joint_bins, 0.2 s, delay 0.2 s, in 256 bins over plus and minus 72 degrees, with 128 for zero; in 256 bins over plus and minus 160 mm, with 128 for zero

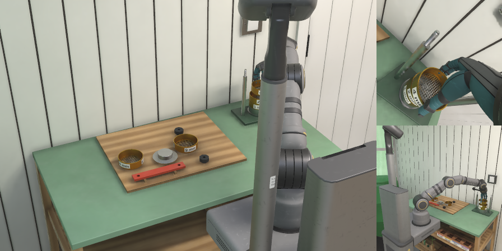R joints 28 51 -7 52 31 48 -44, 622 -264 125, -1 0 -100, 100 -3 -1, 76, tips 13 -10 103, 18 79 105, 3 79 105. Torso joints 574. Base. Camera -917 750 1096, 77 -36 -53, -43 -90 -1

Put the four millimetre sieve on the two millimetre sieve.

128 128 128 128 128 128 128 193 128 128 128 128 128 128 128 128 128 128 128 128 128
